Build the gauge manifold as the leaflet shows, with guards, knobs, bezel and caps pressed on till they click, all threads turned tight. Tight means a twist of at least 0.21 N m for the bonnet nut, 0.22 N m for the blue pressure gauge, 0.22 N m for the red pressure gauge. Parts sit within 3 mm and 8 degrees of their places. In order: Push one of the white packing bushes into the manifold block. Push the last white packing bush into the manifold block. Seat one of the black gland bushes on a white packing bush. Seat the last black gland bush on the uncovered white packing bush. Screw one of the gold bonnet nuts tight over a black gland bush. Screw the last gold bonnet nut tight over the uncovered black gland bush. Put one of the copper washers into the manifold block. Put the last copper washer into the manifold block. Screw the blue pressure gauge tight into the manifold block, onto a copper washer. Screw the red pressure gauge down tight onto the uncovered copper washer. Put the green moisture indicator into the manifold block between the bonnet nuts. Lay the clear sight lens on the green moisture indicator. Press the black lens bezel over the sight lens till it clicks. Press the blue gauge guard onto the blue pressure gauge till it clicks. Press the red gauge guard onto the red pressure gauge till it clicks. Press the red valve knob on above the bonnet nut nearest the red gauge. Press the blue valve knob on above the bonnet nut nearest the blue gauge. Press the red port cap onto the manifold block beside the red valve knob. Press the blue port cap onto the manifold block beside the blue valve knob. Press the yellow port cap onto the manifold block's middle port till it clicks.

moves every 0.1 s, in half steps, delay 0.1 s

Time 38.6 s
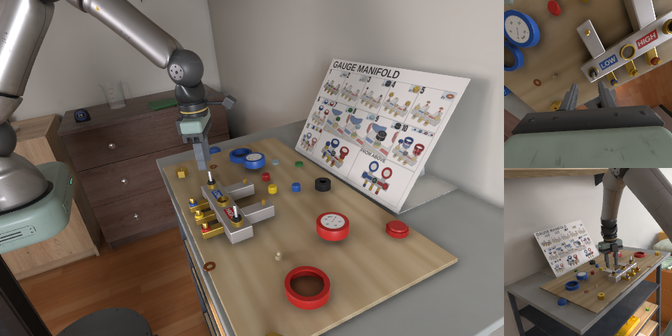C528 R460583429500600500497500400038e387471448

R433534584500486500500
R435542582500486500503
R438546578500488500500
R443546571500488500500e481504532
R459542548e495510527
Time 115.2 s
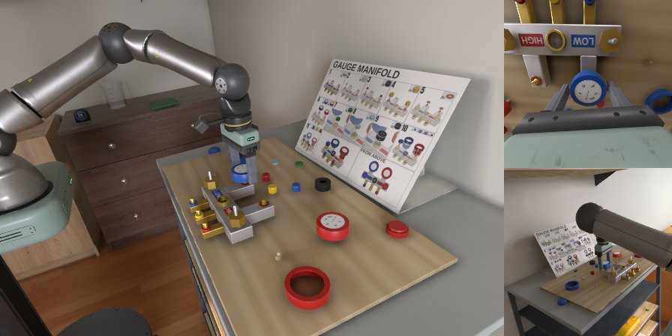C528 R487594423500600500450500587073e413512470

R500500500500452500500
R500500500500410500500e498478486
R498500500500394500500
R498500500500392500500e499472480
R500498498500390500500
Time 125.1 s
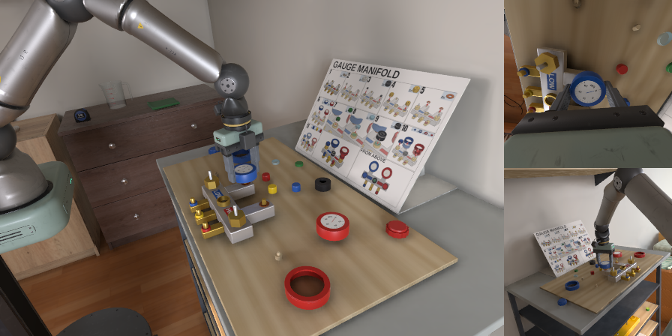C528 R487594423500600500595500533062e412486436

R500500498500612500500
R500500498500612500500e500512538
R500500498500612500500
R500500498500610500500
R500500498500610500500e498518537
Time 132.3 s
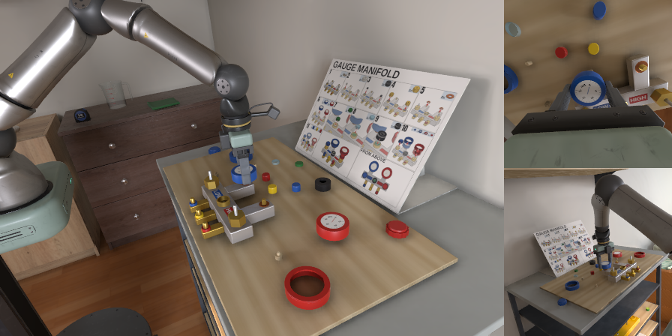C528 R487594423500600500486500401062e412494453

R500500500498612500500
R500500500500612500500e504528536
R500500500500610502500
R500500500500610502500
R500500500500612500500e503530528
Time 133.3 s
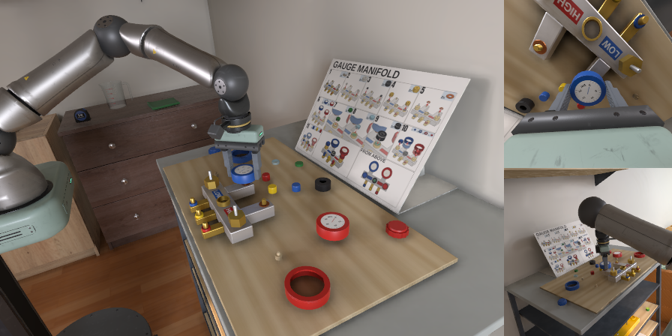C528 R487594423501600500424500565062e413510469

R500500500500582502500
R500500500500552502510e502518510
R500500500500526502500
hold
hold
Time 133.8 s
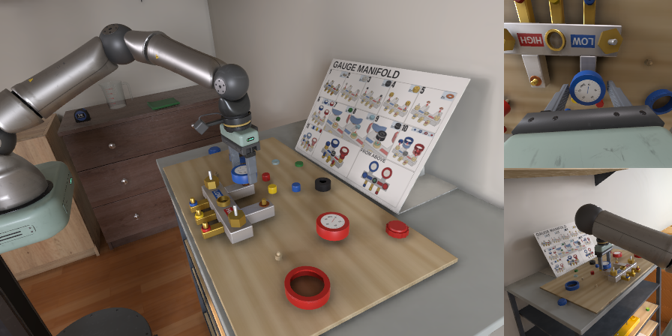C528 R487594423500600500450500587072e413513471

R498502498500492500500
R500500500500452500500
R500500500500410500500
R500500500500392500500e497474482
R500500500500390500500
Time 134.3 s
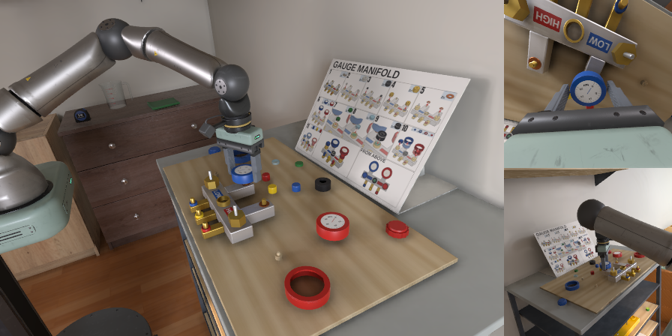C528 R487594423500600500411500546072e413509468

R500498500500390500500e499474480
R500498498500390500500
R500500500500390500500
R500500500500390500500e498474476
R500500500500390500500
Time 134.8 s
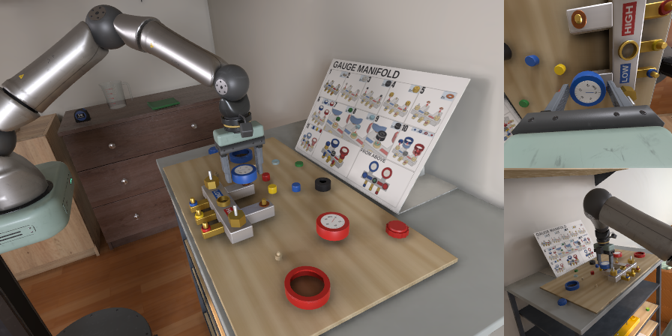C528 R487594423500600500423500436072e412501461

R500500500500390500500
R500498498500390500500e497476472
R500500500500392500500
R500502502500392500500
R500498500500390500500
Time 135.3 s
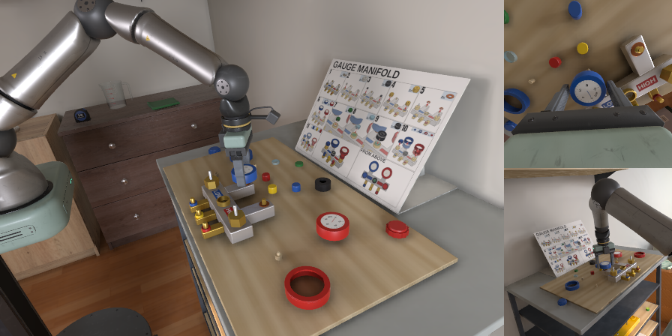C528 R487594423500600500507500400072e412494452

R500498500500390500500e499482472
R500500500500390500500
R500500500500390500500
R500500500500390500500
R500500500500390500500e499486468
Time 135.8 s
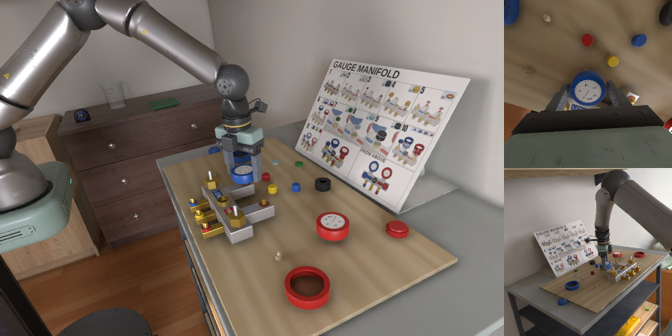C528 R487594423500600500595500468072e412489443

R500500500500390500500
R500500500500392500500
R500500498500390500500
R500500500500390500500e499490470
R500498500500394500500
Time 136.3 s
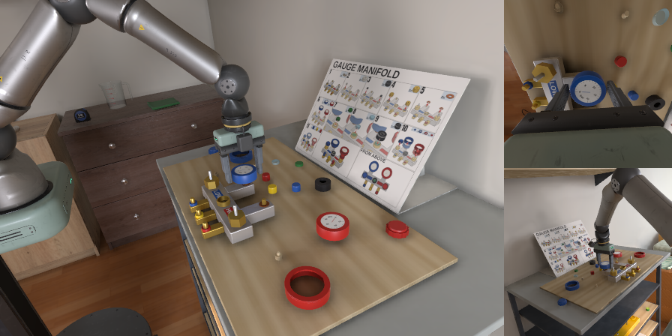C528 R487594423500600500575500567072e412486433

R500500500500414500500
R500500500502440500483
R500500500502468500500
R500500500
hold
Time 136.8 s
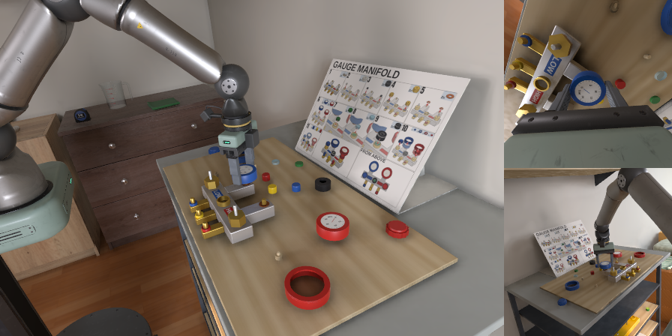C528 R487594423500600500544500590063e412485428

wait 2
R500500500500550500490
R500500500500598500500e498506537
R500500500500612500500
R500500500500612500500
R500500500500612500500
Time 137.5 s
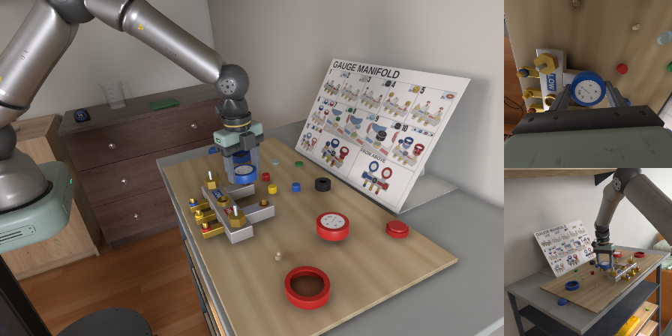C528 R487594423500600500591500541063e412486436

R500500500498614500500e501514542
R500500500498614500500
R500500500498614500500
R500500498500612500500e501520540
R500500498500612502500
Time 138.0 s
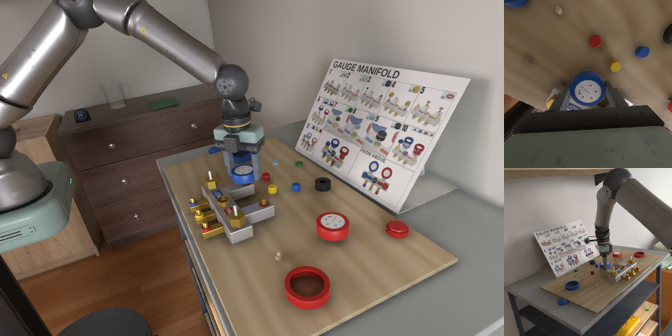C528 R487594423500600500578500438063e412490447

R500500500500614502500
R500500500500614502500
R500500500500612502500e502526536
R500500500500612502500
R500500500500614502500
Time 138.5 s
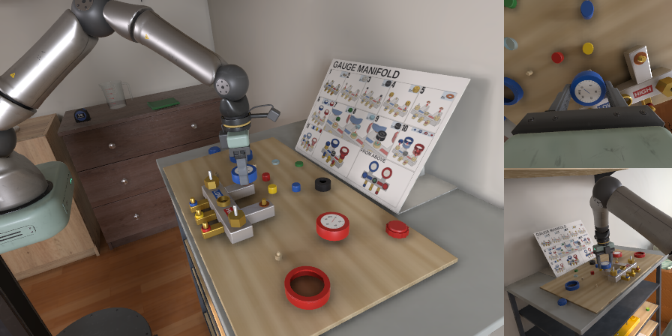C528 R487594423501600500481500402063e412497456

R500500500500614502500e501528532
R500500500500612500500
R500500500500612500500
R500500500500614500500e502530526
R500500500500610500500
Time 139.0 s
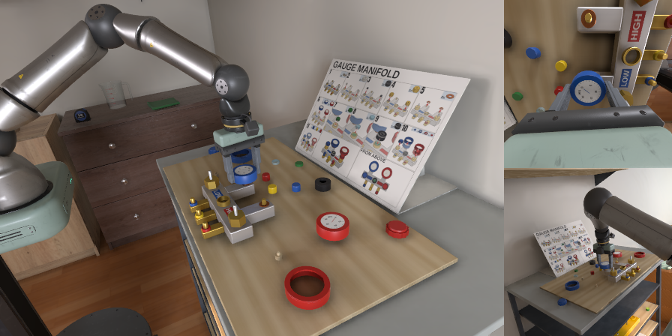C528 R487594423500600500402500483063e412504464

R500500500500594500500
R500500500500574500500e503522518
R500500500500558500500
R500500500500546500500
R500500500500534500500
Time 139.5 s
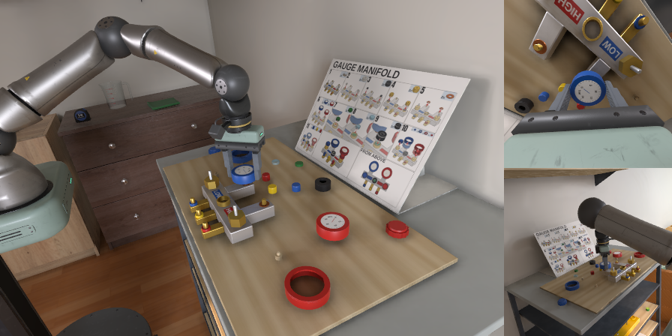C528 R487594423500600500411500545063e413509468

R500500500500524500500
R500500500500514500500
hold
hold
R500500500500504500515
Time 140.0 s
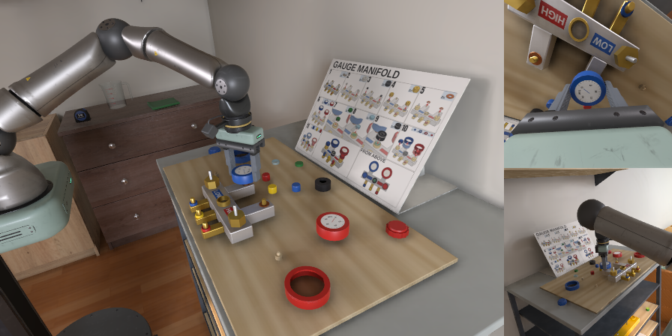C528 R487594423500600500418500557063e413510469

hold
hold
hold
R500498500
R500480500
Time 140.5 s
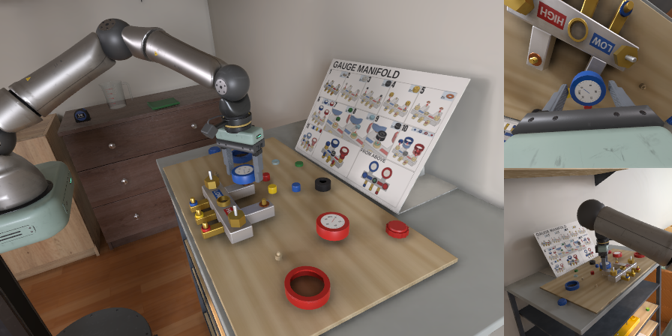C528 R487594423500600500419500558078e413510469

R502458498500496500500
R517446481498478500500e505484479
R538448459494454503500e522496462
R557468440492432503500e541508442
R567490430490418504500
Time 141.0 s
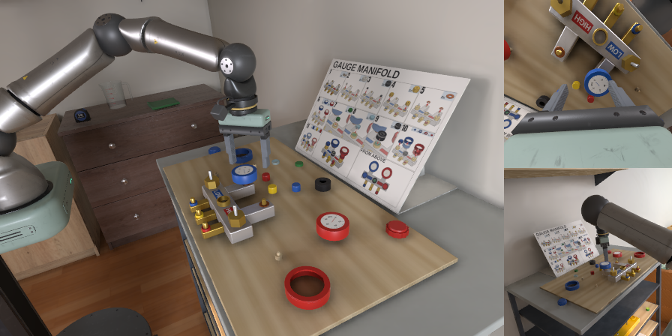C528 R494582415499600496404500529078e417508460

R570506425488412502500
R572512425489410498500
R572514425489410496500
R572518423489410494500e535530429
R573520427491410493500e533534421
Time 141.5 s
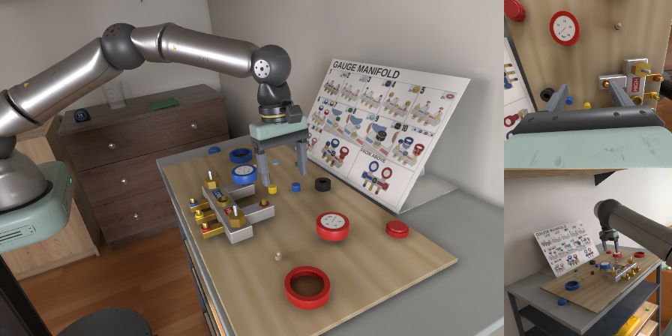C528 R514585394508599487416500446078e429515440

R573520427492410491500e531532409
R571520427494414489500e524536405
R564524434496422490500e519548399
R543532456499448492500e514544429
R521536478499474494500
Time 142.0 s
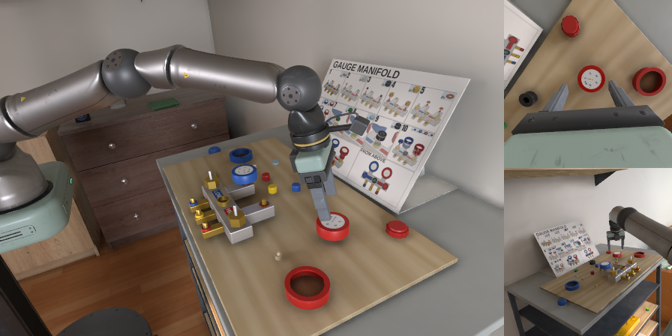C528 R532593375523597494475500403078e435526415

R508522497500488498500
hold
hold
R500500502
hold
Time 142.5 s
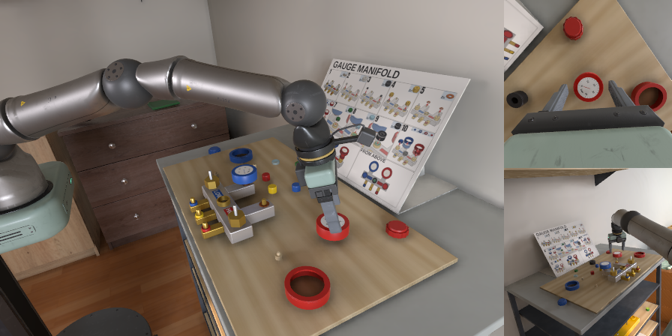C528 R532595375523597495479500402078e436528413

hold
hold
R500514500
R500530500
R500534500
R502528500
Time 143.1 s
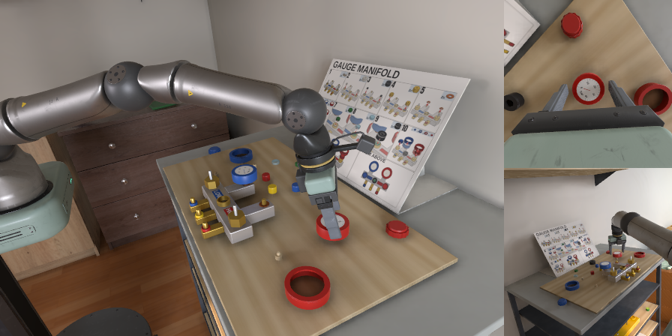C528 R532600375523597495478500402078e436531413

R500518500
R500508500500500500478
hold
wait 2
R500496500
R498480500500500500490
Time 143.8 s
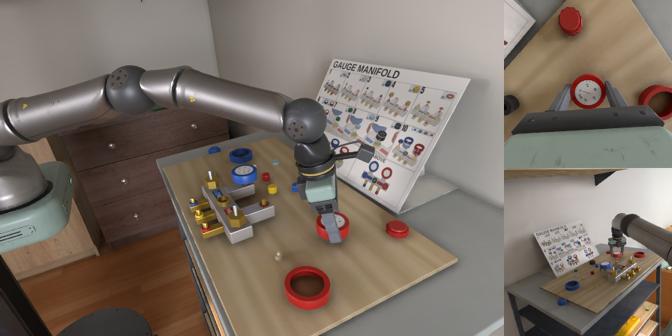C528 R532602375523597495479500402063e436532413

R491462506
R464454524
R436456543
R418464557
R408474558e446408590
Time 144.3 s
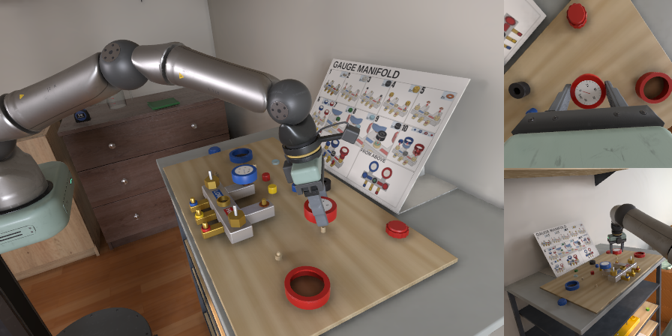C528 R520592384524597495479500402063e429511428

R409482560
R414488557
R434496542
R454502530
R476502516
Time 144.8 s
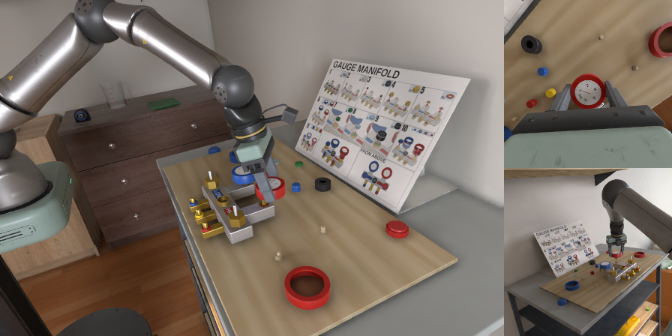C528 R500589397524597495478500402063e416495443

hold
R500500500
hold
hold
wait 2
R500504500
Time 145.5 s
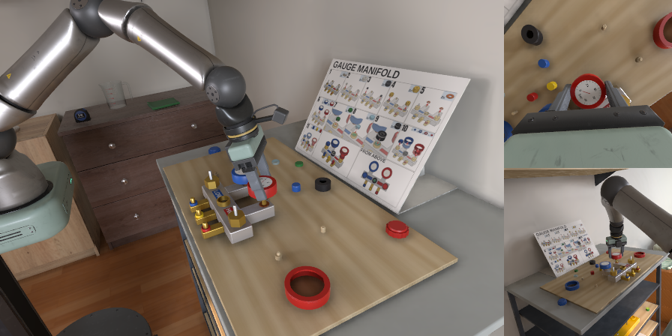C528 R499589397523597495479500402063e416494444

R500508500
R500514500
R500518500
R500512500
hold
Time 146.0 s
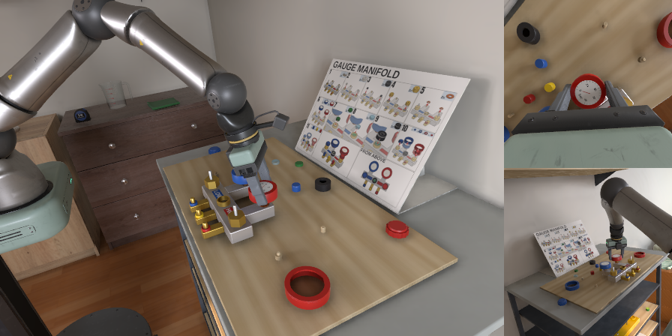C528 R499593397523597495478500402063e417495443

hold
R498502498500542500500
R497502496500578500500e506542558
R498502498500570500500
R498504500500548500510
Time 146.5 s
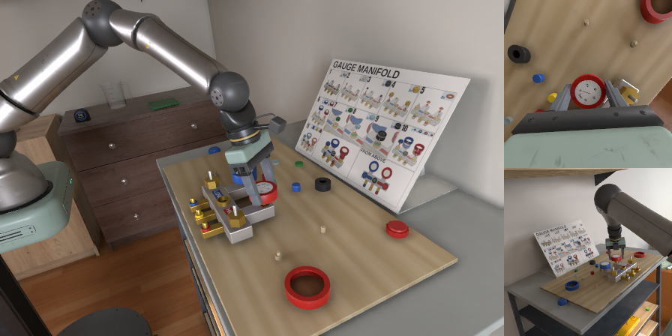C528 R499593397519597485438500421063e418502452

R498502500500526500509
hold
R500502502500502500500
hold
hold
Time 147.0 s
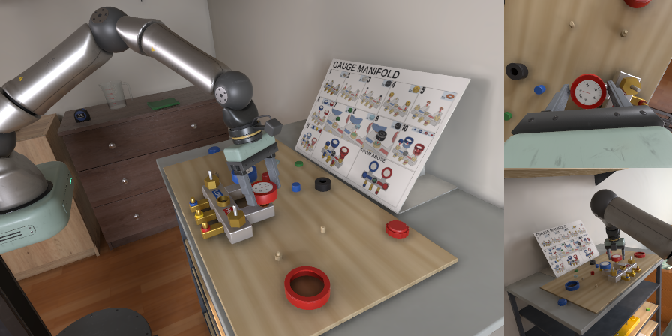C528 R499593397518597484432500427072e418504453

R500500500500492500500
R500500500502456502500
R498500498503418506500e497460446
R498498498503402508500
R498500502501398508500
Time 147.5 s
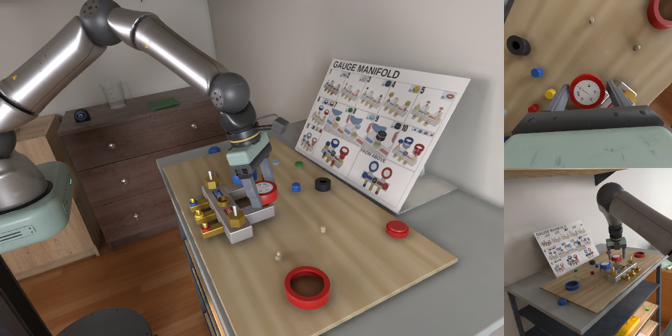C528 R499593397519598495478500402072e418497443

R500500500501398506500e506484440
R500500502499398506500
R498500502497398507500
R498498500495398507500
R500500500495398505500
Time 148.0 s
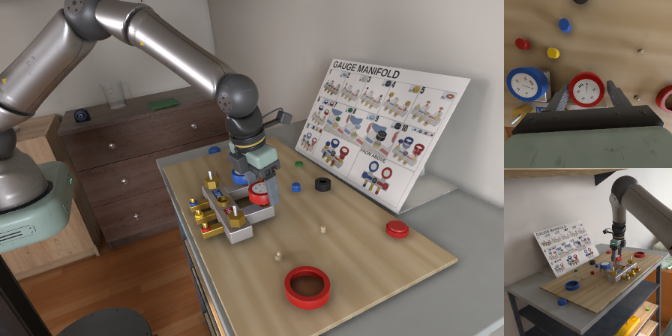C528 R498593397510599509569500428072e420495428

R500500502494398503500e510510476
R498500500494400503500
R498500502492398501500
R498500498492398499500
R498500502494398499500
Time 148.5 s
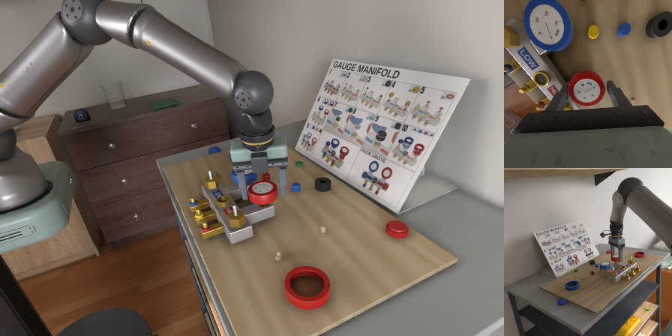C528 R498593398499600505596500528072e422496422

R500500502493400497500e497494492
R500500500493404495500
R498500502495418495500
R500500500497440496484
R500500500500468498500
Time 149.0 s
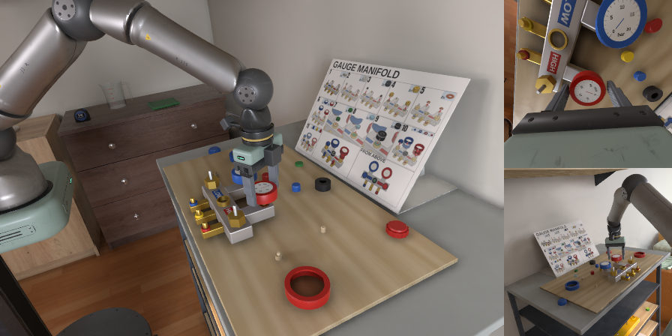C528 R498593398500600500554500584066e420494419

hold
R500500500500500500500
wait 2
R500500500500548500490
R500500500500596500500
R500500500500610500500
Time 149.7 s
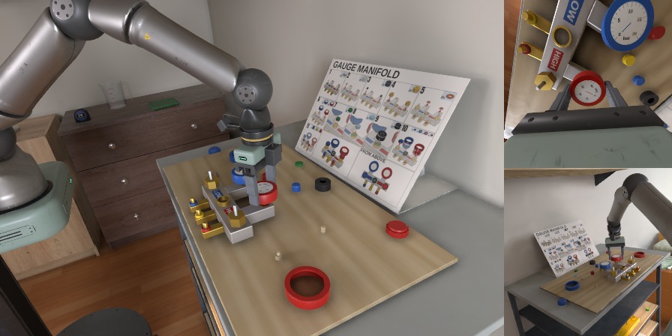C528 R498593398500600500578500563062e420494421

R500500500500610500500
R500500500500610500500
R500500500500610500500e506514534
R500500500500610500500
R500500500500610500500
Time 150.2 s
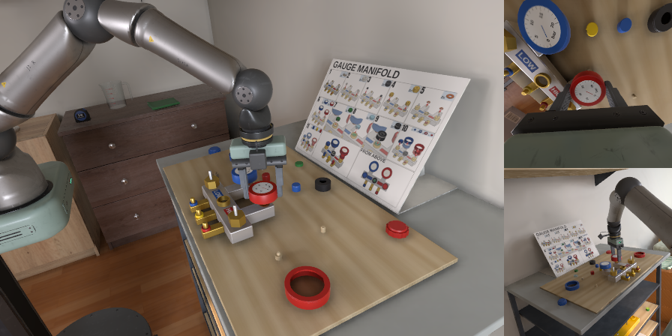C528 R498593398500600500596500473062e422497429

R500500500500610500500
R500500500500610500500e505518532
R500500500500610500500
R500500500500610500500
R500500500500610500500
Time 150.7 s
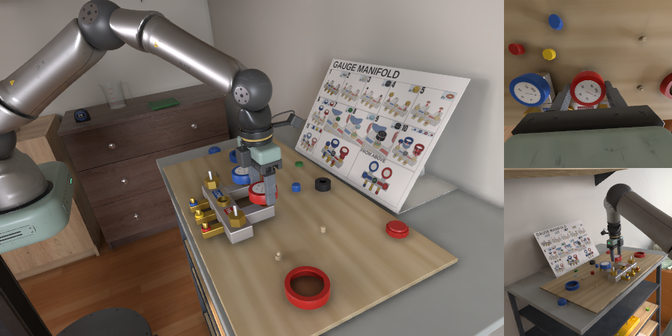C528 R498593398500600500523500403062e423502437

R500500500500610500500e507524527
R500500500500610500500
R500500500500610500500
R500500500500612500500
R500500500500612500500e506526523
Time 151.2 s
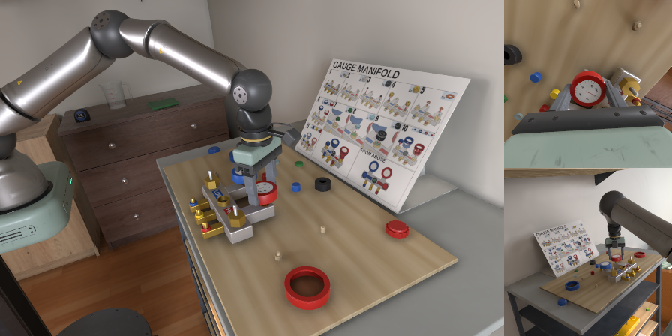C528 R498593398500600500426500433062e424507443

R500500500500610500500
R500500500500610500500
R500500500500610500500e505524517
R500500500500610500500
R500500500500610500500
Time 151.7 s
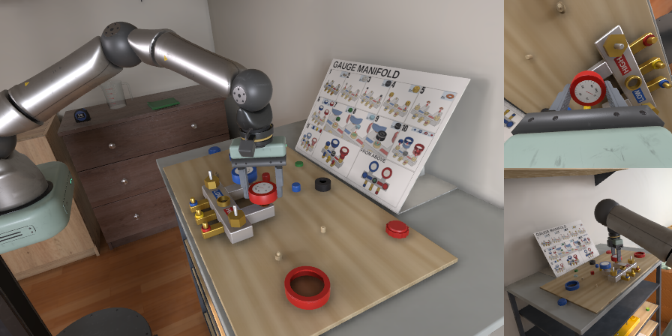C528 R498593398500600500405500532062e426514449

R500500500500604500500e504522513
R500500500500580500500
R500500500500552500510
R500500500500526500500
hold
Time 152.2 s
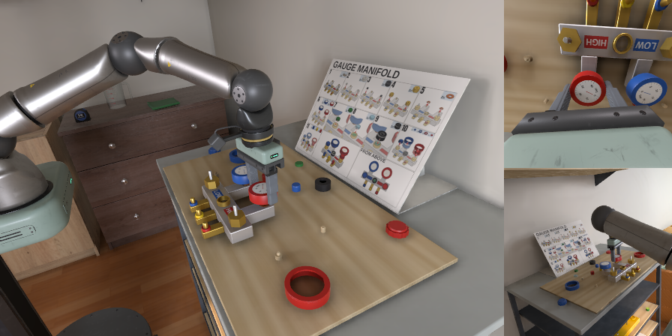C528 R498593398500600500453500588072e426518451

hold
R500500500500492500500
R500500500500450500500
R500500498500408500500e498484490
R498500498500390500500
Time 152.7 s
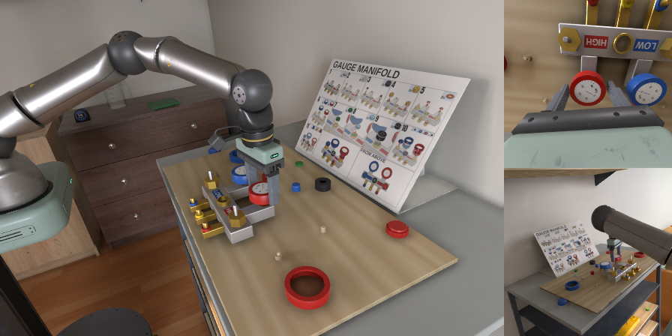C528 R498593398500600500432500573072e426516449

R500500500500386500500e496480487
R500498500500386500500
R500500502500384500500
R500500500500384500500e497478482
R500500500500386500500
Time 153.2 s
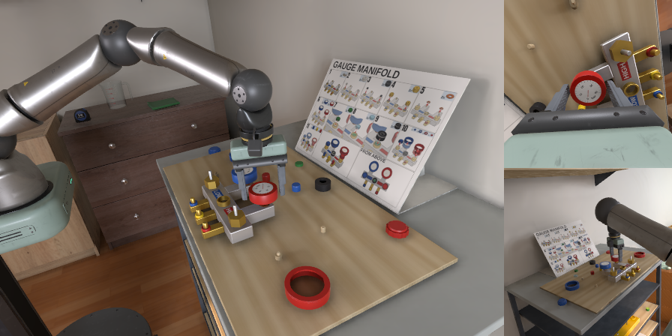C528 R498593398500600500407500462072e425509445

R500500500500386500500
R500498498500386500500e496480478
R500500500500386500500
R500500502500386500500
R498500498500386500500
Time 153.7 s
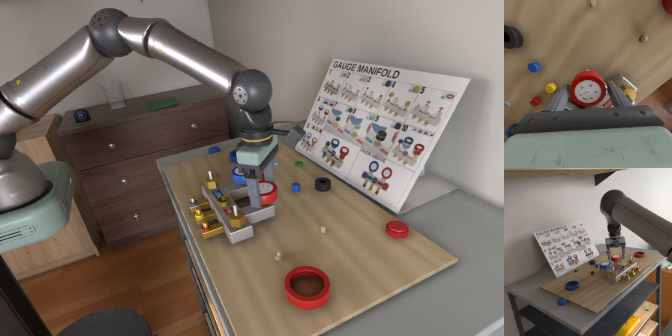C528 R498593398500600500492500400072e423503438

R500500500500386500500e494484479
R500500500498386500500
R500500500498386500500
R500500500500386500500
R502500500502386500500e495486472
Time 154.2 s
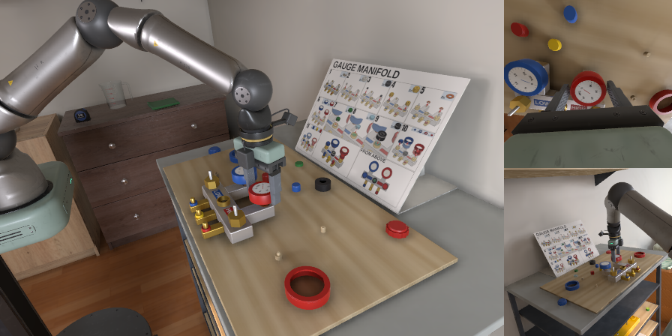C528 R498593398500600500579500438072e422498430

R500500500500386500500
R500500500500386500500
R500498500500386500500
R500500500500390500500
R498500500500412500500e495494481
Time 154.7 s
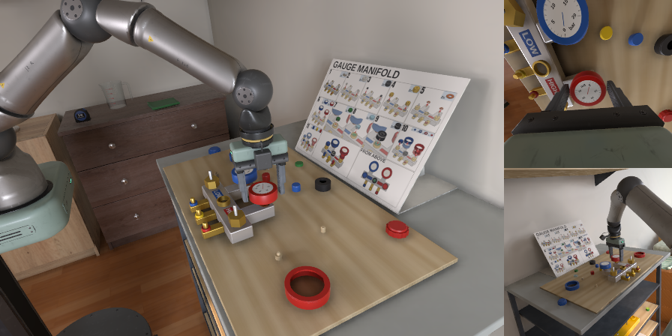C528 R498593398500600500591500542072e420494422

R500500500500438500484
R500500502500468500500
hold
hold
R500498500500500500500
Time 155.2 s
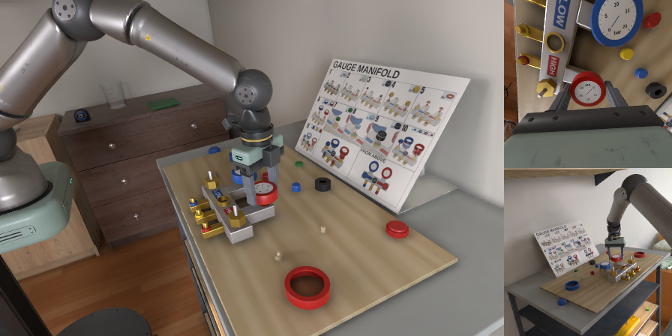C528 R498593398500600500567500574063e420494420

R500498500500500500490
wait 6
R500498500500546500500
R500498500500590500500
R500498500500604500500
R500498498500606500500e506510534
R500498498500606500500
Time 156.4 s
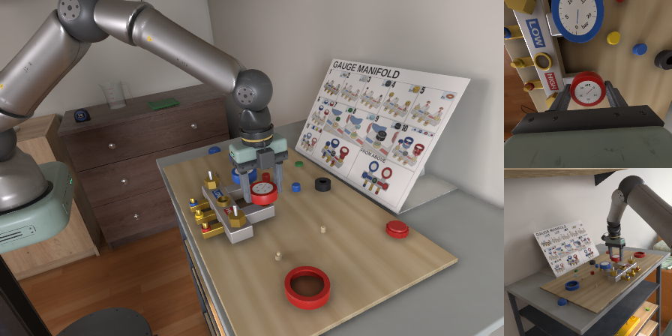C528 R498593398500600500600500508063e421496426

R500498500500606500500
R500498500500606500500
R500498500500606500500e503516532
R500498500500606500500
R498498500500606500500
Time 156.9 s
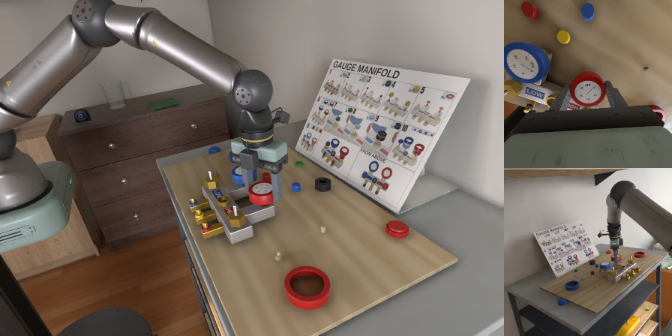C528 R498593398500600500559500419063e422500434

R498498500500606500500
R498498500500606500500e507520527
R498498500500606500500
R498498500500606500500
R498498500500606500500
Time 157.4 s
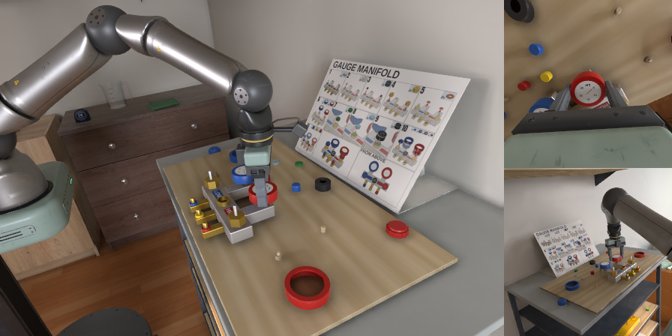C528 R498594398500600500461500408063e424505440

R498498500500604500500e508524523
R498498500500604500500
R498498502500606500500
R498498500500606500500
R498498500500606500500e505522517
